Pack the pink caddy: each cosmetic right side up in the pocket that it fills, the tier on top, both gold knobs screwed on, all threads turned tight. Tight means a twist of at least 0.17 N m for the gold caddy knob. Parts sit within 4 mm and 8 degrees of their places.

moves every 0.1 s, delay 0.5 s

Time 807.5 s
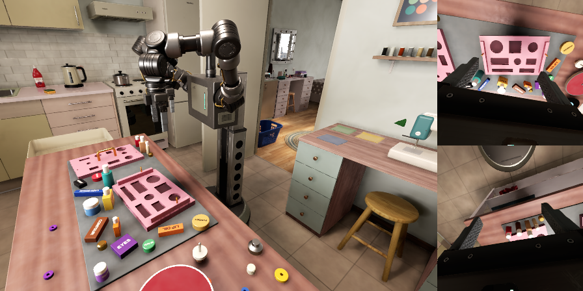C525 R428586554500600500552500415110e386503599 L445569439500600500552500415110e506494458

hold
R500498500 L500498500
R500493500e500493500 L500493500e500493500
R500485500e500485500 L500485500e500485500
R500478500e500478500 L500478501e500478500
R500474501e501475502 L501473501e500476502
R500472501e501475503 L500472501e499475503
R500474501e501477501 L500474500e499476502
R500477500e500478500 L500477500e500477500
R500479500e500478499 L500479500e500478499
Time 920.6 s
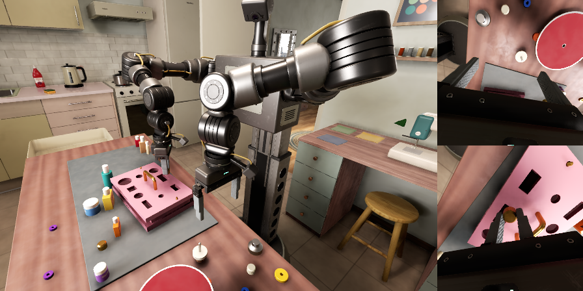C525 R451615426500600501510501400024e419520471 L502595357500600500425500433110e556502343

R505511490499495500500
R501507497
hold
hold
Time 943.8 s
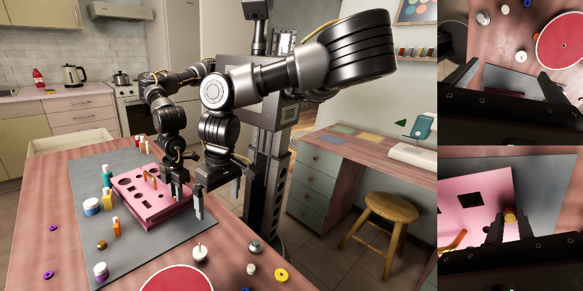C525 R464624400500600500574500433024e439536451 L502595357500600500425500433110e556501343

hold
hold
hold
hold
R500500500500475500500e502490497
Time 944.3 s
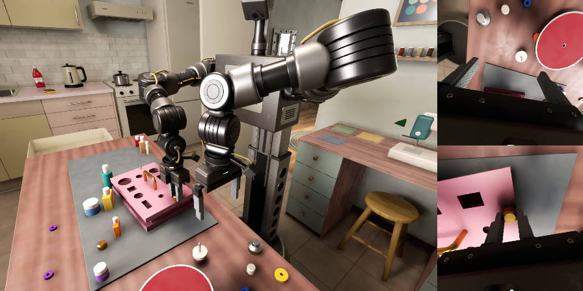C525 R464624400500600500574500432028e439536451 L502595357500600500425500433110e556501343

R500500500500450500500
R500499500500436500500
R501499500500436500500
R501499500500436500500e505483496
R501500500500440500482
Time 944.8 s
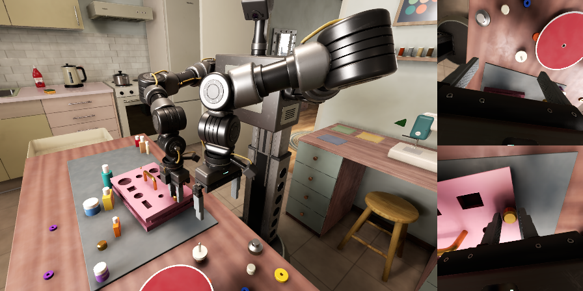C525 R464624400500600500574500433033e439535450 L502595357500600500425500433110e556501343

R500499500500461500500
R500500500500483500500
hold
R500500500
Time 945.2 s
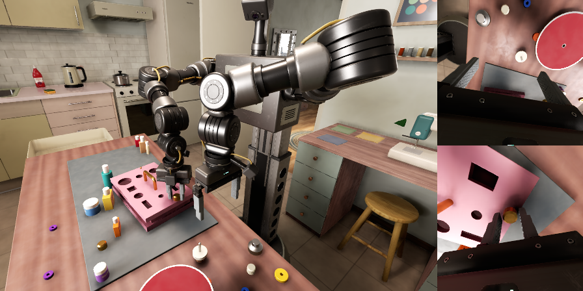C525 R465624400500600500599500512033e440529449 L502595357500600500425500433110e556501343

hold
R500500500500504500500
R500500500500524500500e497505501
R500500500500549500500
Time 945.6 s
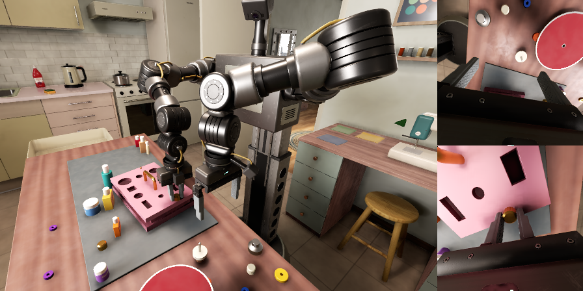C525 R465624400499600500584500555024e441526449 L502595357500600500425500433110e556501343

R499500501500564500500e495514504
R499500501500568500500
R500500501500568500500
R500501501499563500500e495514504
R500501501500543500500
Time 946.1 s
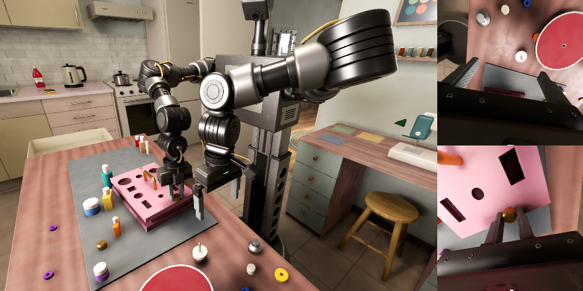C525 R465624400499600500589500547025e441527449 L502595357500600500425500433110e556502343

hold
hold
R500501500500502500500
hold
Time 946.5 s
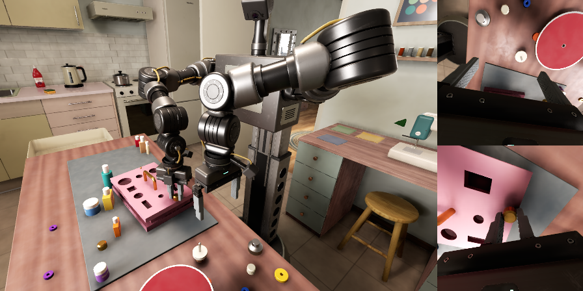C525 R464624400500600501593500463025e439533450 L502595357500600500425500433110e556501343

R500501500500502500510
R500501500500502500509
hold
hold
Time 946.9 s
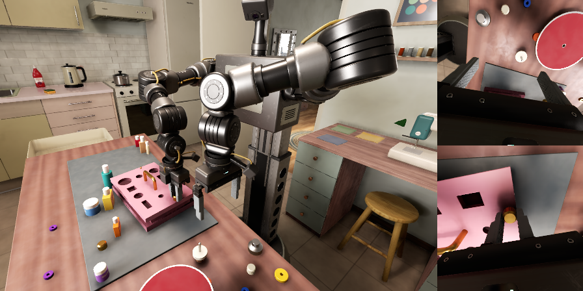C525 R464624400500600500574500432024e439535450 L502595357500600500425500433110e556501343

R500499501
hold
hold
hold
hold
